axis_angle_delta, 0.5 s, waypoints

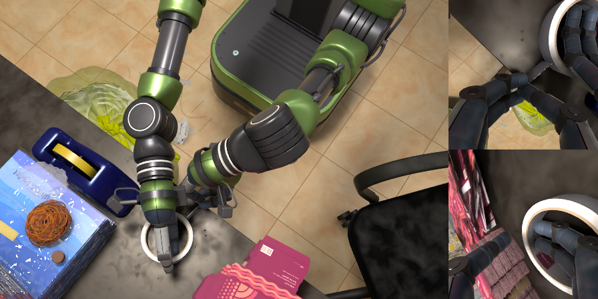R 828 193 33, 53 51 -68, -49 -47 -73, 26, tips 0 -22 146, 12 21 147, -12 21 147. L 708 176 24, 29 -7 -96, 65 -72 25, 0, tips 0 2 144, 12 -4 146, -12 -4 145. Camera 842 321 836, -27 -20 -94, -60 80 1

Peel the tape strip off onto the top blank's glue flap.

right position: -0.2 -0.1 -0.3; rotation: 0.43 -0.55 0.72 0.6; gripper: 2.7; thumb: 0.0 0.0 0.0; index: 0.0 -0.1 0.0; middle: 0.0 -0.1 0.0
left position: -2.0 -2.0 0.0; rotation: -0.02 0.31 -0.95 0.5; thumb: 0.0 -1.0 -0.5; index: 0.0 0.8 -0.4; middle: 0.0 0.8 -0.3
